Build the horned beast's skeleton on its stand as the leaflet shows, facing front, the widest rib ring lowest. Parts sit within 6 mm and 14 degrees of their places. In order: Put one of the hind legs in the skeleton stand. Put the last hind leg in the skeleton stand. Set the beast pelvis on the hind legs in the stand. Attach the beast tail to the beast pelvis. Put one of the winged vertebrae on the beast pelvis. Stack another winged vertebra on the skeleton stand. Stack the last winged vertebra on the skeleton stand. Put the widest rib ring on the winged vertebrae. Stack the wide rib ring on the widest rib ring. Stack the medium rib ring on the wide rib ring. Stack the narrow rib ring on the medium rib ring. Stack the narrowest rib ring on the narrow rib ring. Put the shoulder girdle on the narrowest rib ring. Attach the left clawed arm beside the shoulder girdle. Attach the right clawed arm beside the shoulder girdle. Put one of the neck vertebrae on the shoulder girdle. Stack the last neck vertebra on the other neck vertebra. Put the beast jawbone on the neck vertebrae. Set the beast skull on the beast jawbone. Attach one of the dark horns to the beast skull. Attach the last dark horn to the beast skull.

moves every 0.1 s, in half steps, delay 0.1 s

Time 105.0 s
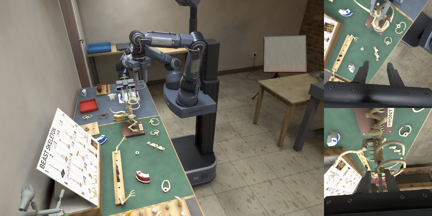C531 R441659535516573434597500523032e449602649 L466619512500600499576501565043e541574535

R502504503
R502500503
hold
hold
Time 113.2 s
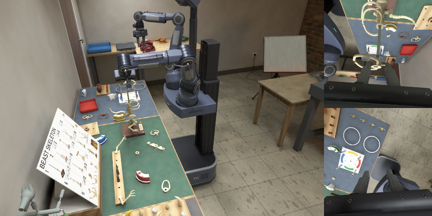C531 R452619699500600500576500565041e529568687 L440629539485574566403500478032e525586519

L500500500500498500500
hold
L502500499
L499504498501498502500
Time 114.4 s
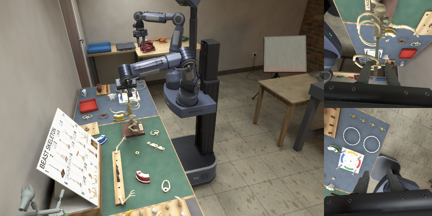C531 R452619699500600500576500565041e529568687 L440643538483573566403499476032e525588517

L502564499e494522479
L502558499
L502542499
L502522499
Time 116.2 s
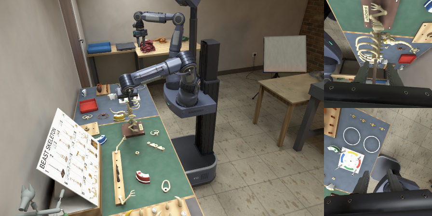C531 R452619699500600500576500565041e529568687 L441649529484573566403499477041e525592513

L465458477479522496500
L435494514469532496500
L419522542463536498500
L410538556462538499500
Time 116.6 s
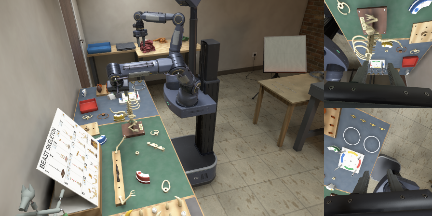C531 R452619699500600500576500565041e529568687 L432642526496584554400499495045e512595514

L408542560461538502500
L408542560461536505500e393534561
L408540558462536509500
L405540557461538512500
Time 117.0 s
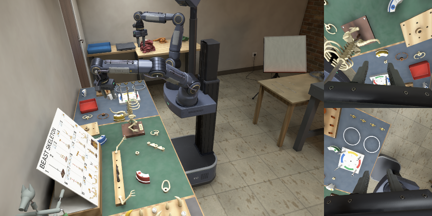C531 R452619699500600500576500565041e529568687 L411652538507596527403500523045e488602525

L405540557464538515500
L403546561463540518500
L408548560463540521500
L416552562465540524500
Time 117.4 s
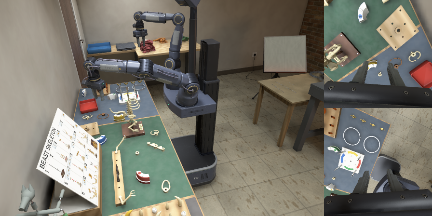C531 R452619699500600500576500565041e529568686 L391661551499600499413500550045e470610544

L425556560467540526500
L432562562469542529500
L440566563470542530500
L451570560473542533500e494504512
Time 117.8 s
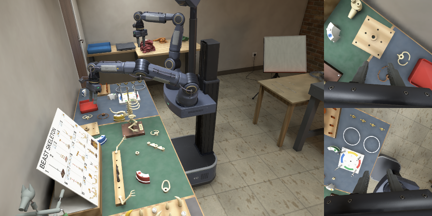C531 R452619699500600500576500565041e529568686 L375674564477595479432500573045e464614557

L460574563477542535500
L468580560480542536500
L475586557484538535500
L477586545489532529500
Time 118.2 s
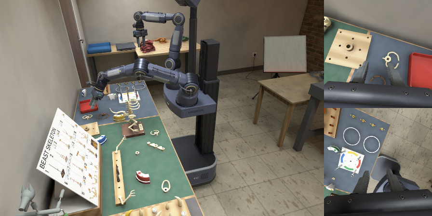C531 R452619699500600500576500565041e529568686 L366690576447581474457501590045e463614560

L473568521495518514500
L477546503499508506500
hold
L502502499
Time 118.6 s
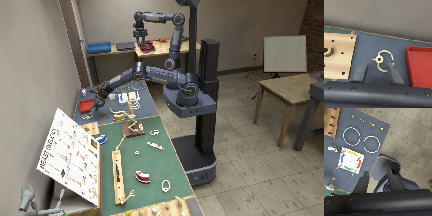C531 R452619699500600500576500565041e529568687 L360703580437574478468501595045e460621564

hold
hold
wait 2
L503500498
hold
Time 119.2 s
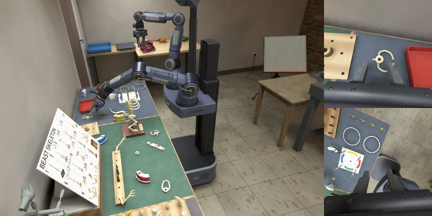C531 R452619699500600500576500565041e529568686 L360703581437574478468500595045e460621564

L503498498
hold
hold
L485516494
L469534489502500499500
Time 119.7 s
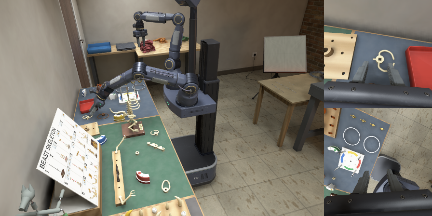C531 R452619699500600500576500565041e529568686 L360703580436574478468500595045e460621564

L466540486
L470534487
L482520493
L493508498501500502460
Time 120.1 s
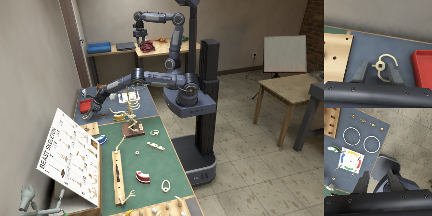C531 R452619699500600500576500565041e529568686 L353711578437575478468500595045e456633565

L499500498500500500460
L502500499500500500460
L502498499
L503498498498500501460
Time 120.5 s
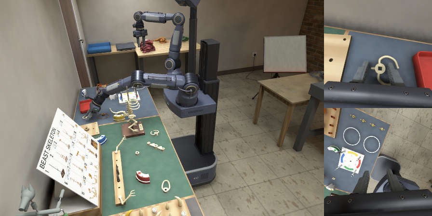C531 R452619699500600500576500565041e529568686 L352712578437575479468500595042e456635566

L503498498500500500490
L503492500500500500490
L508464497500504500490e507476482
L518432491500512500500e517444459
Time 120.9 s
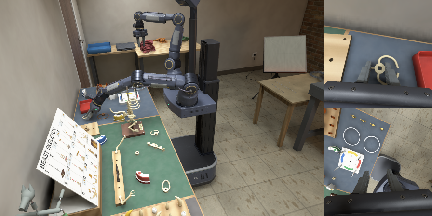C531 R452619699500600500576500565041e529568686 L352712577437575478468500595032e456635566

L537408479500524500500e537414429
L557404472500536500500
L567400466500544500500
L569400465502546499500
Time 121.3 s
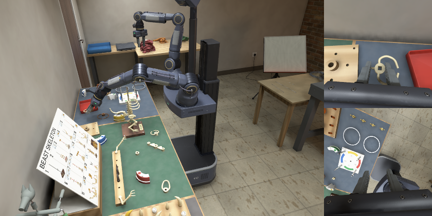C531 R452619699500600500576500565041e529568686 L359695574434574489484501599032e464618552

L569404468502546499500
L570402467500548500500
L571402468499548498500e580494401
L570404469500546497500e573508414
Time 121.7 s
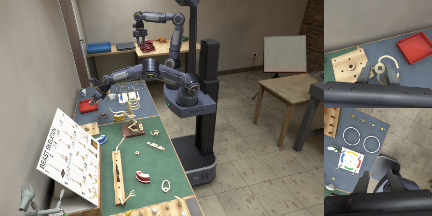C531 R452619699500600500576500565041e529568687 L374673566434574512519501598032e482605529

L570402467502546499500e571510428
L573402470502546499500e563510444
L575402470500546500500
L579404468500548500500
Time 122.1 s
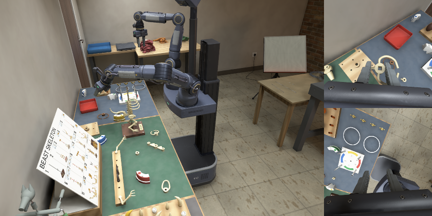C531 R452619699500600500576500565041e529568687 L389652559443575533550501587032e497606514

L587414466502548499500
L598428463502548499500
L608440457502550499500e545512470
L613454457502550499500e544516472
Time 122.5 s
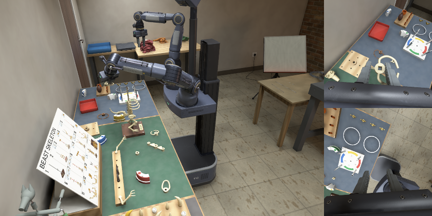C531 R452619699500600500576500565041e529568687 L408634551457575550577501564032e509606508

L617466456502548499500e546514475
L614478458502544499500
L590498466502536499500
L561518478502524499500
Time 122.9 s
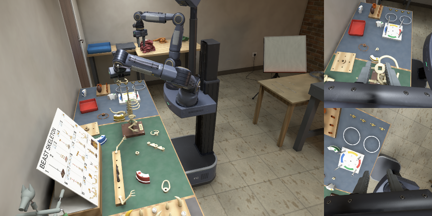C531 R452619699500600500576500565041e529568687 L432626542477575562594501534032e520608502

L530516490502512499500
hold
hold
hold
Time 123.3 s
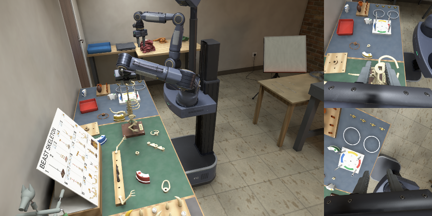C531 R452619699500600500576500565041e529568687 L440629539484575565597501523032e524610500

hold
L500504503
L497510502
L498516501
L501522502
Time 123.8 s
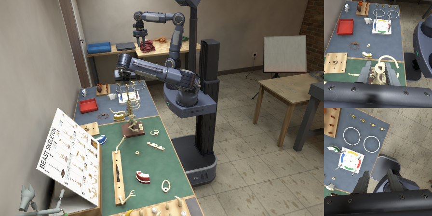C531 R452619699500600500576500565041e529568687 L440630539484575565597501523032e523611500

L501536502
L501550502
L502566499
L502574499e509536483
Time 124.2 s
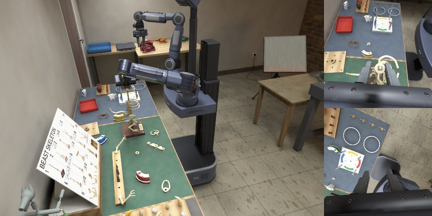C531 R452619699500600500576500565041e529568687 L440638539484575565597501523032e524614498

L503570500e505536484
L502560499e503530488
L502538499
L502514499
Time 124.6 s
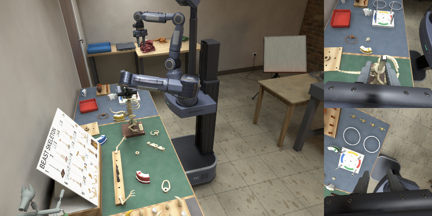C531 R452619699500600500576500565041e529568687 L440654539485575565597500523032e526621495

hold
hold
L502500499499500498510
L502500499499500498509
hold
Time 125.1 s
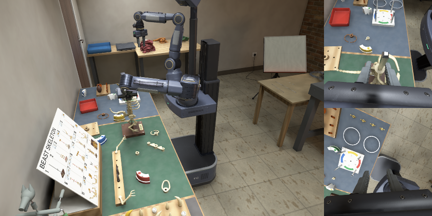C531 R452619699500600500576500565041e529568687 L440655539485575565597500523032e526622494

hold
hold
hold
L504492499
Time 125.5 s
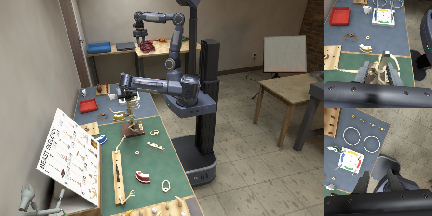C531 R452619699500600500576500565041e529568687 L439656538485575565597500523041e526622494

L506482491
L515466476498492501500
L526448465497482500500
L541446471494468499504
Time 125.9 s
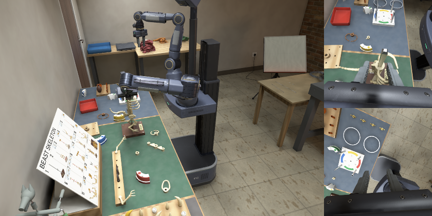C531 R452619699500600500576500565041e529568687 L441652535483575564597500525041e528620495

L550458490493454498500e601440526
L556474507492446496500e611432543
L555484519491442494500e610426562
L553488530492442493500
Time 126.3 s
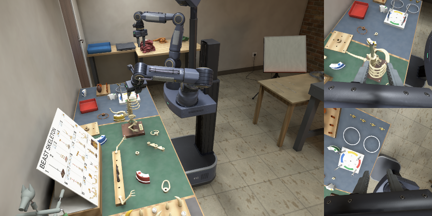C531 R452619699500600500576500565041e529568687 L451643532465579551583501555041e549607501

L556490540494442492500
L553494550496446491500e575460569
L544496552497454492500e551492534
L531496537498468497500e530506510
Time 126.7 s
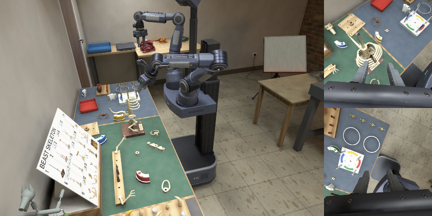C531 R452619699500600500576500565041e529568687 L463641541452583529552501585045e568593518

L515498519e514504502
L504498505502498499500e500502500
Le497502500
L500498500
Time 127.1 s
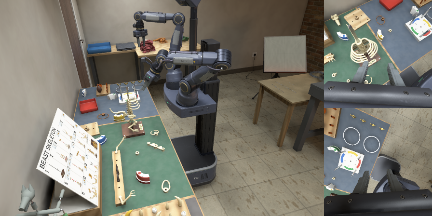C531 R452619699500600500576500565041e529568687 L467641546450584521540501592045e572594519

hold
hold
B498504496
B495515486
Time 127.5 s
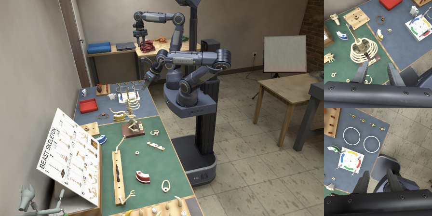C531 R452619699500600500576500565041e529568687 L466641545451584521540501592045e572594519

B490530472
B486542461
B485547457
B486545459
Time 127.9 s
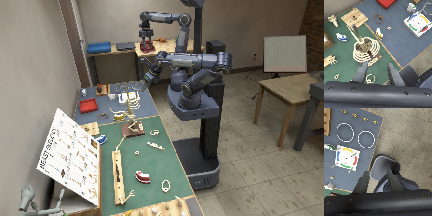C531 R467619694500600500582500557041e540568677 L467641540453584525548501588045e570594507

B489535467
B493520480
B496509490
B493512487
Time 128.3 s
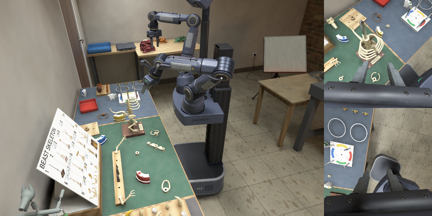C531 R481618687500600500587500550041e553568663 L467641534455584530556500583045e567594490

B486525475
B479538464
B476544458
B477543459
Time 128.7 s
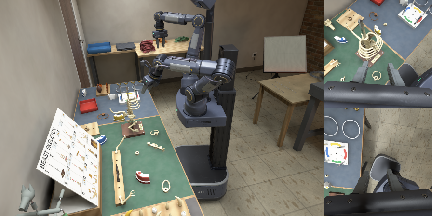C531 R495619683500600500590500543041e564568653 L469640531458584533562501578045e565594480

B481535466
B488522478
B495510489
B496511488
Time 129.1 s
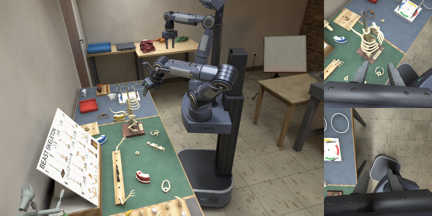C531 R511618674500600500594500534041e578568637 L471641525461584537569500572045e561594465

B490524476
B484539463
R507492487503500500500 B481546456
R502496493 B481545456
